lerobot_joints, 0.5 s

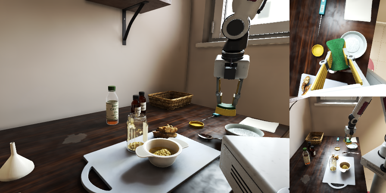R joints -21 17 135 -49 19 90, 429 84 123, 33 -14 -94, -40 -92 -1, 35. Camera -208 343 275, 98 7 -21, 8 -100 2
{"j1.pos": -20.8, "j2.pos": 16.8, "j3.pos": 135.4, "j4.pos": -49.4, "j5.pos": 18.7, "j6.pos": 90.2, "grip.pos": 24}

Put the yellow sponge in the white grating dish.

{"j1.pos": -12.1, "j2.pos": 21.9, "j3.pos": 139.7, "j4.pos": -80.8, "j5.pos": 15.5, "j6.pos": 123.5, "grip.pos": 23}
